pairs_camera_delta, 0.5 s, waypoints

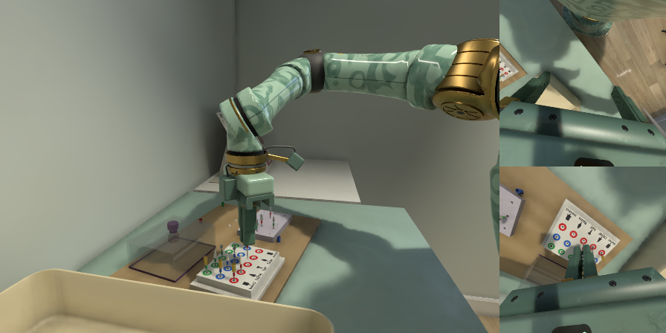R -4 123 532, 0 97 24, 40 22 -89, 4. L 273 -30 187, 1 97 24, 40 22 -89, 110. Base. Camera 335, 0 -97 -24

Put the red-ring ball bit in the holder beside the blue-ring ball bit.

R: position x=+0 y=+10 z=+2 grip=-4 | L: position x=+0 y=+0 z=+0 | base forward=+0 left=+0 turn_left=+0.0
